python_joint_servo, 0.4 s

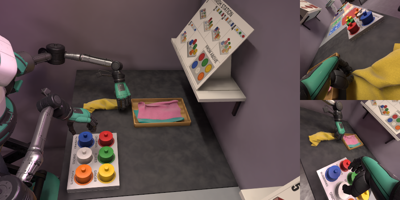R joints 114 46 -86 135 -109 74 -117, 413 -16 936, 0 0 -100, 86 51 0, 50, tips 15 15 124, 21 79 126, 4 79 125, -13 80 122, -28 82 109. L joints 81 60 -70 80 112 -69 -64, 573 278 797, 1 -1 -100, -25 97 -1, 0, tips 15 -45 121, 22 -57 125, 4 -57 123, -13 -53 122, -28 -55 109. Torso joints 157. Base. Camera 545 -733 1694, 14 76 -64, 99 -11 10
right.servo_j([1.991, 0.796, -1.500, 2.349, -1.908, 1.300, -2.046])
right.gripper.move(0.050)
right.move_thumb(0.015, 0.015, 0.124)
right.move_index(0.021, 0.079, 0.126)
right.move_middle(0.004, 0.079, 0.125)
right.move_ring(-0.013, 0.080, 0.122)
right.move_little(-0.028, 0.082, 0.109)
left.servo_j([1.408, 1.046, -1.217, 1.396, 1.956, -1.198, -1.121])
left.gripper.move(0.000)
left.move_thumb(0.015, -0.045, 0.121)
left.move_index(0.022, -0.057, 0.125)
left.move_middle(0.004, -0.057, 0.123)
left.move_ring(-0.013, -0.053, 0.122)
left.move_little(-0.028, -0.055, 0.109)
torso.move(0.157)
base.move(0.000, 0.000, 0.000)

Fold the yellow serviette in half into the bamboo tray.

right.move_thumb(0.015, 0.014, 0.124)
right.move_little(-0.027, 0.081, 0.109)
left.servo_j([1.433, 1.037, -1.205, 1.385, 1.953, -1.228, -1.105])
left.move_thumb(0.017, -0.056, 0.116)
left.move_index(0.021, -0.046, 0.121)
left.move_middle(0.004, -0.055, 0.123)
